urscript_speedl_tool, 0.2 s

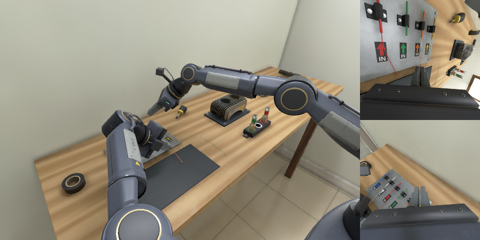R -109 401 649, -70 71 7, 9 0 100, 4. L -42 468 521, 54 72 44, 55 -70 46, 1. Camera 499, 1 56 83, 100 -1 0

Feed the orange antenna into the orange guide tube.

speedl(in_tool([0.000, 0.000, 0.000, 0.00, 0.00, 0.00]), a=5) # right
rq_move(238) # right
speedl(in_tool([0.016, 0.003, -0.004, 0.00, 0.00, 0.00]), a=5) # left
rq_move(243) # left
